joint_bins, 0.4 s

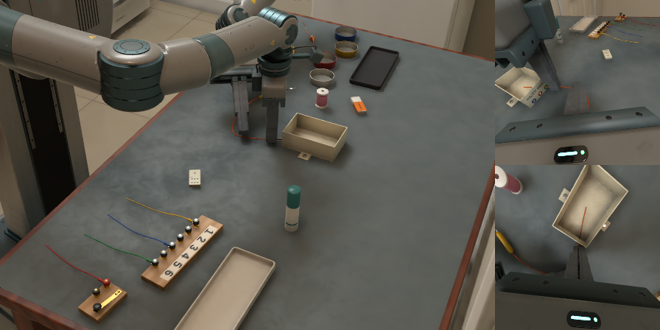R joints 91 -3 -96 83 91 -84 -129, 555 153 797, 0 0 -100, 57 -82 0, 1. L joints 79 63 -110 144 9 -40 69, 495 129 804, 57 -61 -54, -73 -68 0, 0. Torso joints 575. Camera 1187 -805 1653, -45 63 -63, 80 60 1

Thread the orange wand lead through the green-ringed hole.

128 128 128 127 128 128 127 28 126 128 128 127 126 129 128 0 128
